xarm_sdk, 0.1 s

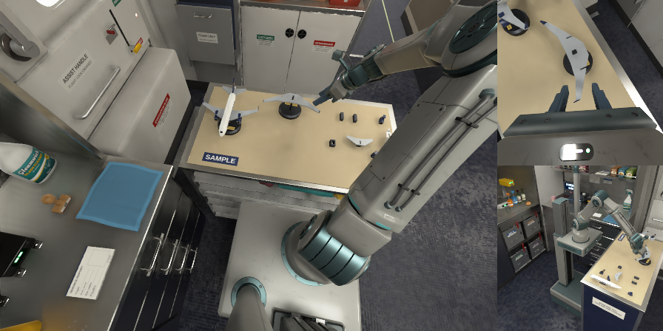R 603 4 132, 20 46 -86, 92 -40 0, 45. Base. Camera -14 162 689, 45 9 -89, 19 -98 0
arm.set_servo_cartesian([603.4, 3.8, 132.2, 179.9, -30.2, 66.7])
arm.set_gripper_position(345)
base.move(0.0, 0.0, 0.0)

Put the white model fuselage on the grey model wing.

arm.set_servo_cartesian([582.5, -46.3, 130.1, 180.3, -30.5, 55.5])
